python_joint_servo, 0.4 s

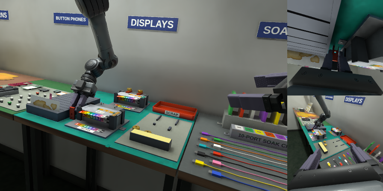R joints -66 48 -24 143 9 6 154, 173 -89 250, 69 68 -26, 72 -58 38, 94. L joints 69 31 -137 40 -78 38 -84, 341 485 43, -65 1 -76, -1 -100 -1, 20. Torso joints 592. Base. Camera -270 28 316, 93 26 -25, 29 -95 10
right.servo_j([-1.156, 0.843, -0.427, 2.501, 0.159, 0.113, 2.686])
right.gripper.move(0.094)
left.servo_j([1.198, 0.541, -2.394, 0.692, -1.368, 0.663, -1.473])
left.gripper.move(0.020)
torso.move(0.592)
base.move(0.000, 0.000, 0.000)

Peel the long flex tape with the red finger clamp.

left.servo_j([1.202, 0.545, -2.389, 0.708, -1.367, 0.648, -1.474])
left.gripper.move(0.035)
